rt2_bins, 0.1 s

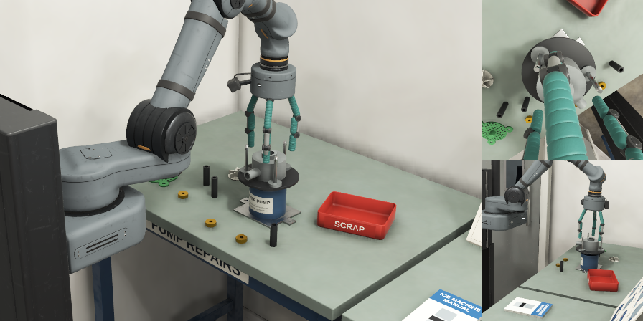R 585 10 165, -2 0 -100, 7 -100 0, 96. Base. Camera -686 -1116 912, 66 63 -42, 70 -72 2

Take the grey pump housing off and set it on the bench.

0 128 128 122 128 128 128 64 128 128 128
